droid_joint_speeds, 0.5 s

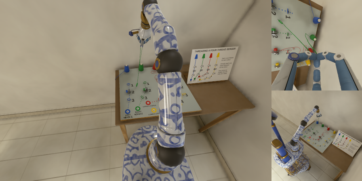R joints 4 39 13 40 -8 77 20, 711 17 1113, 42 3 -91, 88 -28 39, 0, tips 0 -6 135, 5 4 135, -6 4 135. Torso joints 438. Base. Head -6 51. Camera 15 142 1456, 62 -7 -78, -11 -99 0

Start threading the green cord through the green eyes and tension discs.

[-0.01, 0.03, 0.00, -0.10, 0.00, 0.07, 0.00, 1.00, 0.000, 0.000, 0.000, 0.000, 0.000, 0.000, 0.000, 0.000, 0.000, 0.000, 0.000, 0.000, 0.000, 0.00, 0.00]
